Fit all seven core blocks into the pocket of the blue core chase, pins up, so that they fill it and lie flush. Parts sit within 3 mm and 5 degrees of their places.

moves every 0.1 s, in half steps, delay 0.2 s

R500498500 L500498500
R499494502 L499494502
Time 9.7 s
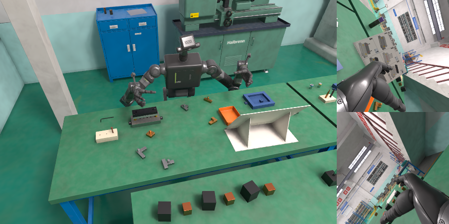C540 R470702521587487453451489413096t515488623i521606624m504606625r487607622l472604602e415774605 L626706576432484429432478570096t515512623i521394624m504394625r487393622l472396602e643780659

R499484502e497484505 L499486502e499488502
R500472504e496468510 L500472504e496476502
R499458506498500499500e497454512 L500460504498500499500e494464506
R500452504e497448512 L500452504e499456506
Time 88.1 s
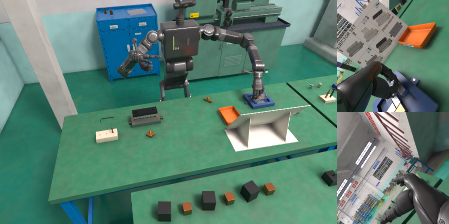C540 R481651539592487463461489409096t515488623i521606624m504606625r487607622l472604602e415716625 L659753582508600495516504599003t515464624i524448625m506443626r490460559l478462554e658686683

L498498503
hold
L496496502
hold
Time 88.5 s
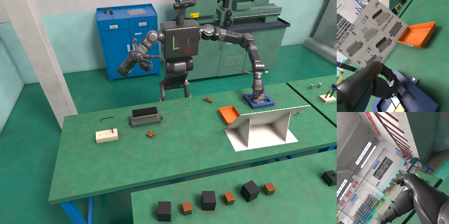C540 R482651539592487463461489409096t515488623i521606624m504606625r487607622l472604602e415716625 L659753582508600495516504599003t515464624i524448625m506443626r490460559l478462554e658687683

L496496500
L497496498
L499496497
hold
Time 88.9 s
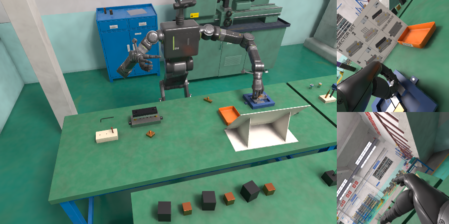C540 R482651539592487463461489409096t515488623i521606624m504606625r487607622l472604602e415716625 L659753582508600495516504599003t515464624i524448625m506443626r490460559l478462554e658687683

L500496500
L502498501
L501498503
hold
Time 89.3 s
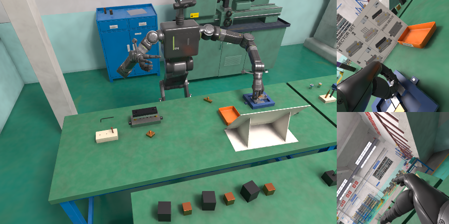C540 R482651539592487463461489409096t515488623i521606624m504606625r487607622l472604602e415716625 L659754582508600495516504599003t515464624i524448625m506443626r490460559l478462554e658687683

L498498503
L499502502
L499506502
L499510502
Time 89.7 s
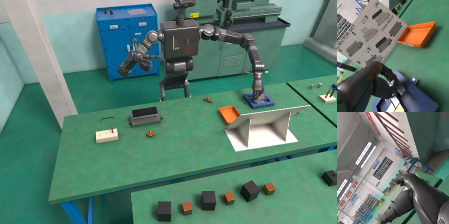C540 R481651539592487463461489409096t515488623i521606624m504606625r487607622l472604602e415716625 L659754582508600495516504599003t515463624i524448625m506442626r490460559l478462554e658687683

L497508501
L497508501
L498508499
L498504499
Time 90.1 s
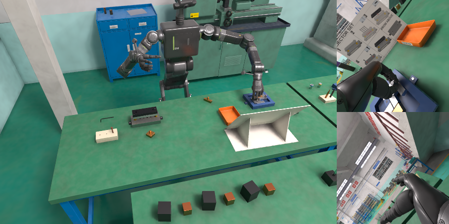C540 R482651539592487463461489409096t515488623i521606624m504606625r487607622l472604602e415716625 L659756582508600495516504599003t515463624i524448625m506442626r490460559l478462554e658688683

L497502498
L498498499
hold
hold
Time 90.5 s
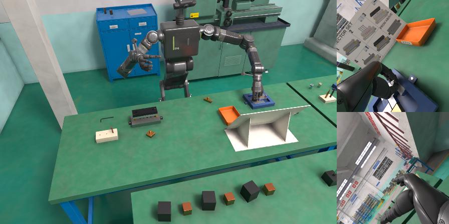C540 R482651539592487463461489409096t515488623i521606624m504606625r487607622l472604602e415716625 L659758582508600495516504599003t515463624i524448625m506442626r490460559l478462554e657688682

Lt501490496i499505498m500506497
L497496501t500496499i499502499m500502499
Lt500501500i500499500m500499500
Lt500501500i500498500m500499500
L499496502t500501500i500498500m500498500
Lt500502500i500497500m500498500
Lt500505500i500493500m500495500r500500501l500500501
Li500491500m500496499r500500502l500500502
Lt501502500m501498499l501500502
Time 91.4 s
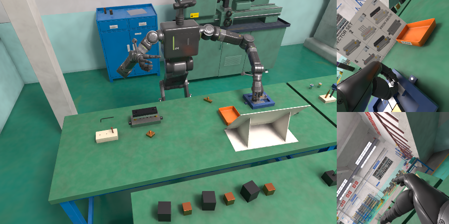C540 R481651539592487463461489409096t515488623i521606624m504606625r487607622l472604602e415716625 L659757582508599495516504599010t514467624i524445625m505439626r490460559l478462554e657688682

Lr500499504l501499503
L499492502t500504500i499494500m501496500r500500504l501499503
L499482502r500500504l500499503
L497462498496498500500m500496500
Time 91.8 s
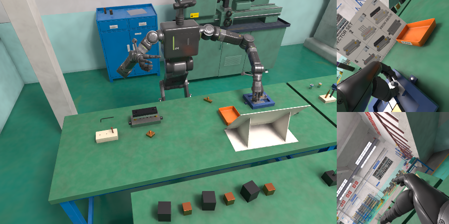C540 R481651539592487463461489409096t515488623i521606624m504606625r487607622l472604602e415716625 L659757582508600495516504599019t515470624i524437625m506436625r491459562l479462557e657688682

L491442495487492499500t500502500r499500502
L488432493477486500500
L484436492468478499500r500500501
L478446489462476498500
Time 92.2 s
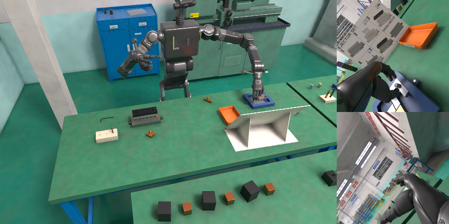C540 R481651539592487463461489409096t515488623i521606624m504606625r487607622l472604602e415716625 L658749581509599489513509599027t515474624i523432625m507432625r490460566l479461559e658685686

L477460488461476495500
L477478488464480494500e495524523
L478490489466480494500e491544515
L480494487466480494500e484564514
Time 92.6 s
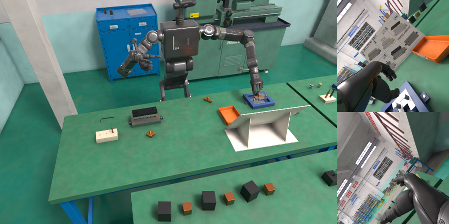C540 R481651539592487463461489409096t515488623i521606624m504606625r487607622l472604602e415716625 L655740578515593467498533594028t515474624i523432625m506432625r490460566l479461559e659684692

L477494484461476490500e472592511
L475500483457472486500e455622508
L480502487462474486500e450616505
L485500491474480489500
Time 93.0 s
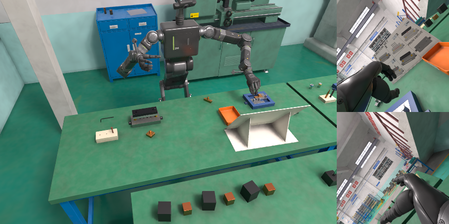C540 R481651539592487463461489409096t515488623i521606624m504606625r487607622l472604602e415716625 L650738574525582449488555583028t515474624i523432625m506432625r490460566l479461559e654701695

L491498495485488493500
hold
hold
hold
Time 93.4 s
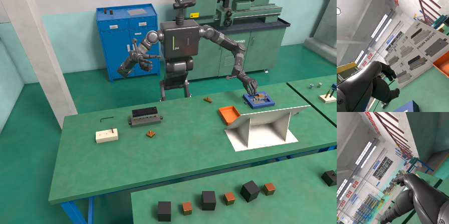C540 R481651539592487463461489409096t515488623i521606624m504606625r487607622l472604602e415716625 L648738572536571440483569571028t515474624i523432625m506432625r490460566l479461559e648712695

L500500500
hold
hold
L500500500
hold
L500500500
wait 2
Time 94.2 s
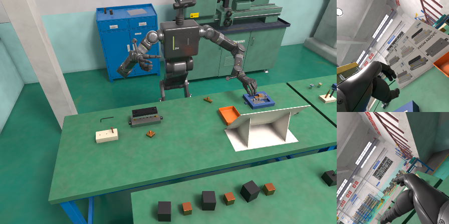C540 R481651539592487463461489409096t515488623i521606624m504606625r487607622l472604602e415716625 L648738572537571440483569570028t515474624i523432625m506432625r490460566l479461559e648713695

hold
B501497494
B502492482
B502484466
B503477451
B504472440
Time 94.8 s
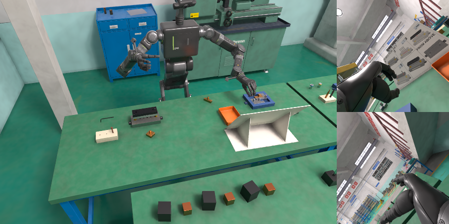C540 R475650540590487459458489410096t515488623i521606624m504606625r487607622l472604602e409716630 L643739567534571438485569571028t515475624i523432625m506432625r490460566l479461559e645713687

B505469434
B505468431
B504470434
B503473442
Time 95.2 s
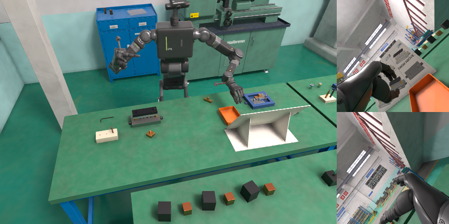C540 R437651547581487443442489419096t515488623i521606624m504606625r487607622l472604602e388716649 L607738543522571433499569573028t515474624i523432625m506432625r490460566l479461559e631713659

B503478453
B503485466
L504500500 B501493483
B502496490
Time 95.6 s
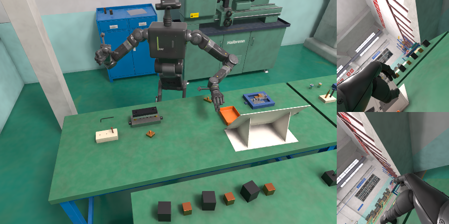C540 R405651559571486431430489430096t515488623i521606624m504606625r487607622l472604602e376716665 L573738528512571430510569572028t515474624i523432625m506432625r490460566l479461559e618713640

B505493482
B509486466
B512479450
B515475440
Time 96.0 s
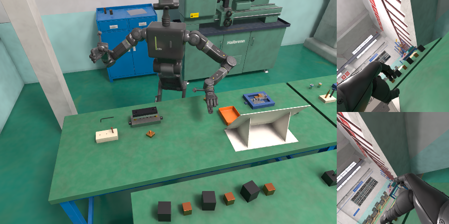C540 R399650564567487427426489434096t515488623i521606624m504606625r487607622l472604602e372716672 L563739523507571430514569571028t515475624i523432625m506432625r490460566l479461559e611713631

B516472433
B516471432
B515474437
B514477444
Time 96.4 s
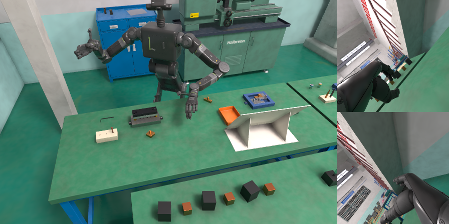C540 R365651580553487416415489449096t515488623i521606624m504606625r487607622l472604602e361716692 L520739510495571430527569567028t515474624i523432625m506432625r490460566l479461559e588713606

B511482455
B507488471
hold
hold
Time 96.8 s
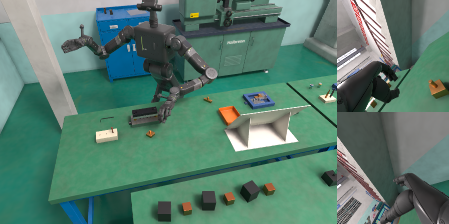C540 R341651598539487409408489462096t515488623i521606624m504606625r487607622l472604602e355716707 L484739505484571431537569562028t515474624i523432625m506432625r490460566l479461559e569713591

hold
hold
hold
hold
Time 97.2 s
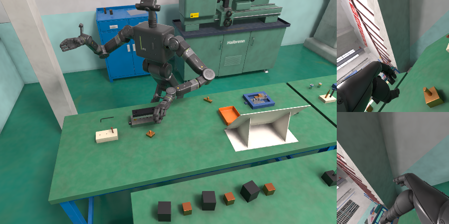C540 R342651600538487409408489463096t515488623i521606624m504606625r487607622l472604602e355716707 L483739505483571432538569562028t515474624i523432625m506432625r490460566l479461559e569713591

hold
hold
hold
L496498500507500500500
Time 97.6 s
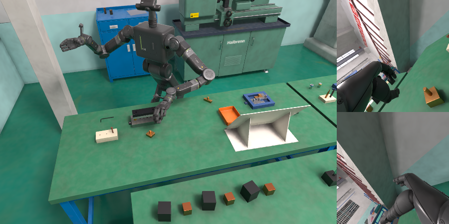C540 R341651599538487409408489463096t515488623i521606624m504606625r487607622l472604602e355716708 L482739505483571432538569562028t515474624i523432625m506432625r490460566l479461559e568713591

L489498498516500496500
L479496496530500493500
L470502496547500489500
L460516492560500485500
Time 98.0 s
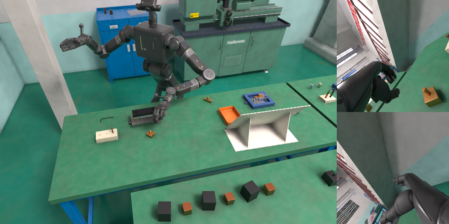C540 R341651599538487409408489463096t515488623i521606624m504606625r487607622l472604602e355716708 L481739505484576437539564567028t515475624i523432625m506432625r490460566l479461559e567710587

L453532492571500483500
L454548495568502485500
L460552497559502487500
L472544499543502491500
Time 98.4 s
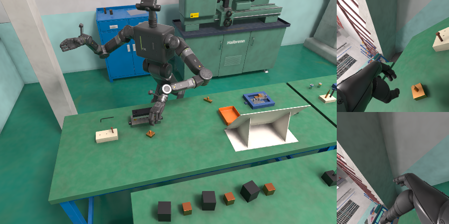C540 R341651599538487409408489463096t515488623i521606624m504606625r487607622l472604602e355716707 L474744504494596473543527586028t515475624i523432625m506431625r490460566l479461559e555706575

L481526500527500493500
L492512502514500497500
hold
hold
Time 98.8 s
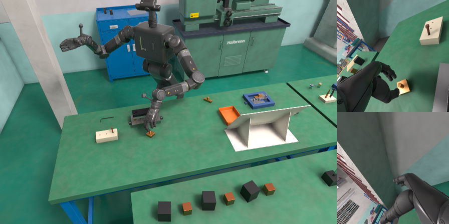C540 R341651599538487409408489463096t515488623i521606624m504606625r487607622l472604602e355716707 L468752505500600499545501589028t515475624i523432625m506431625r490460566l479461559e545707571

hold
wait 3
L503496502
hold
hold
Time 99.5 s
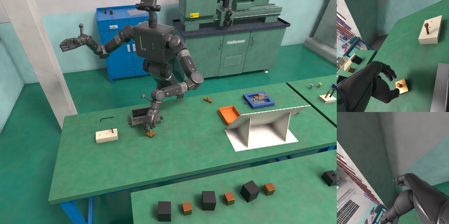C540 R341651599538487409408489463096t515488623i521606624m504606625r487607622l472604602e355716708 L468753505500600500545500589028t515475624i523432625m506431625r490460566l479461559e545707571

hold
L500512500t500498500i500501500m500503500
L500528500t500496500i500504500m500505500
L500536500m500505500
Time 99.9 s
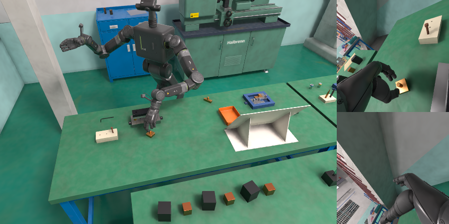C540 R341651599538487409408489463096t515488623i521606624m504606625r487607622l472604602e355716708 L469753505500600500545500590027t515474624i523432625m506432625r490460566l479461559e545707571

L500532500t500497500i500504500m500505500
L500524500t500497500i500504500m500505500
L501514503t500497500i500504500m500505500
L501504503t500497500i500504500m500505500
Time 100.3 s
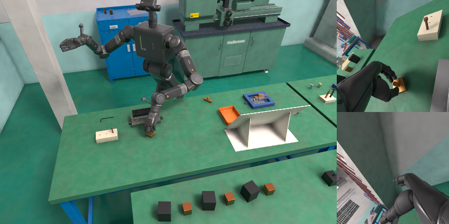C540 R341651599538487409408489463096t515488623i521606624m504606625r487607622l472604602e355716708 L468760504500600500545500589017t515470624i523437625m506439625r490460566l479461559e544710572

Lt500497500i500504500m500505500
Lt500497500i500504500m500505500
Lt500497500i500504500m500500499
Lt500501500i500504500m500499499
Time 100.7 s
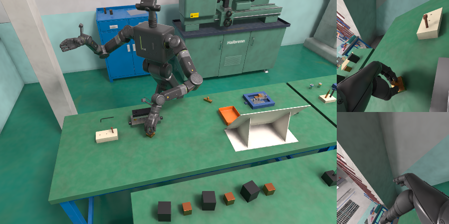C540 R341651599538487409408489463096t515488623i521606624m504606625r487607622l472604602e355716708 L468761504500600500545500589009t515467624i523442625m507443626r490460566l479461559e544710572

Lt500499500i500500499m500503499
Lt501491498i499503499m499507498r500500499l500500499
Lt502485495i499506497m499510496r500500497l500500497
Lt501485495i499507498m499508496l501500497
Lm500508497r500500497
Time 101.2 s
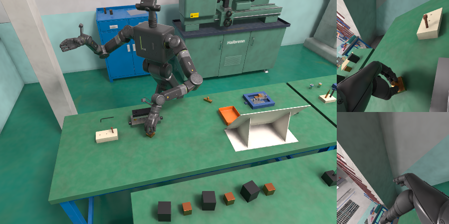C540 R341651599538487409408489463096t515488623i521606624m504606625r487607622l472604602e355716708 L468761505500600500545500589007t515466624i523444625m506445625r490460566l479461559e544710572

Lt501486495i498507498r500500497l501499498
Ll501501498
Lm499508496
Lt501485495
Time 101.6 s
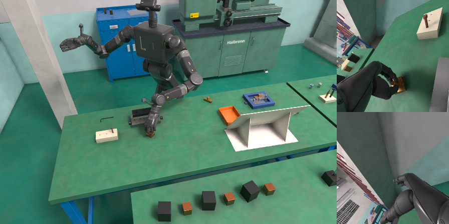C540 R341651599538487409408489463096t515488623i521606624m504606625r487607622l472604602e355716708 L468761505500600500545500589005t515465624i524444625m507445626r490460562l479460556e544710572

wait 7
L502488501
L502474501
L502448501
L501426503
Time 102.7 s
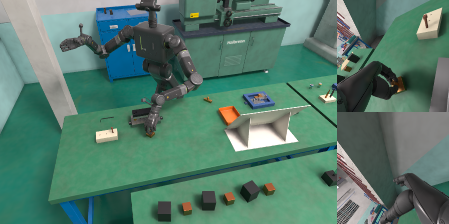C540 R341651599538487409408489463096t515488623i521606624m504606625r487607622l472604602e355716708 L468760505500600500545500589005t515465624i523444625m506446625r491460561l480462555e544710572

L502412501
L499418502e507466485
L499448502e504478490
L502478501500500500500
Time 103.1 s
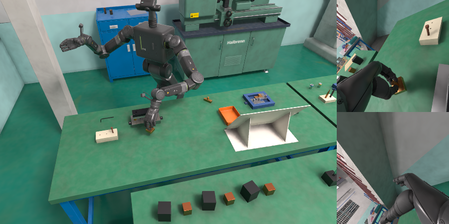C540 R341651599538487409408489463096t515488623i521606624m504606625r487607622l472604602e355716708 L468746505500600500545500590005t515465624i523444625m506446625r491460561l480462555e546704569

hold
hold
L501496503
hold
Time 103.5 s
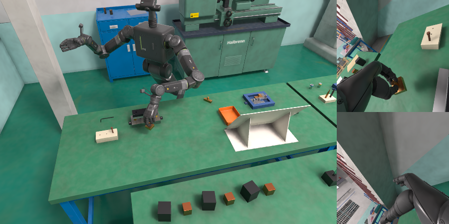C540 R341651599538487409408489463096t515488623i521606624m504606625r487607622l472604602e355716708 L468742504500600500545500590005t515465624i523444625m506446625r491460561l480462555e546703569

hold
L500494504
hold
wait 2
L504488509
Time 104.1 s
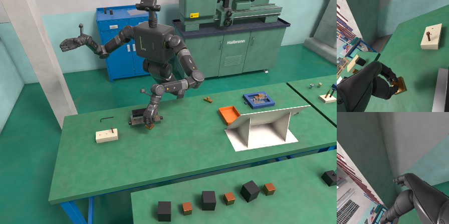C540 R341651599538487409408489463096t515488623i521606624m504606625r487607622l472604602e355716708 L468742505500600500545500589005t515465624i523444625m506446625r491460561l480462555e546703569

L508478521499500502500
L514460539
L521448555496500502500
L522438563
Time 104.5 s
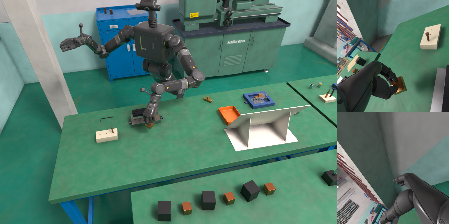C540 R341651599538487409408489463096t515488623i521606624m504606625r487607622l472604602e355716708 L469740507499600500545501589005t515465624i523444625m506446625r491460561l480462555e549702570

L522442563496500502500
L516456550
L511470532
L507486516
